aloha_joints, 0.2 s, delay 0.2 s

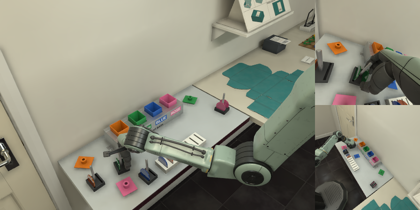R joints -29 13 86 -30 -76 62, 618 197 41, 5 7 -100, 86 -51 1, 41, tips 20 25 148, 31 90 150, 8 81 149, -13 51 68. Torso joints 775. Base. Camera 34 570 843, 57 -54 -62, -71 -70 -4
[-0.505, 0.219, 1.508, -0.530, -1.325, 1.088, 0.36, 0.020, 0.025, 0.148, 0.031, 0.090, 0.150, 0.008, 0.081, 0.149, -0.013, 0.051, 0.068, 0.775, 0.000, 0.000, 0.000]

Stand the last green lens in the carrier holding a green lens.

[-0.506, 0.220, 1.503, -0.531, -1.321, 1.091, 0.39, 0.020, 0.023, 0.149, 0.031, 0.092, 0.150, 0.008, 0.083, 0.149, -0.013, 0.050, 0.068, 0.775, 0.000, 0.000, 0.000]
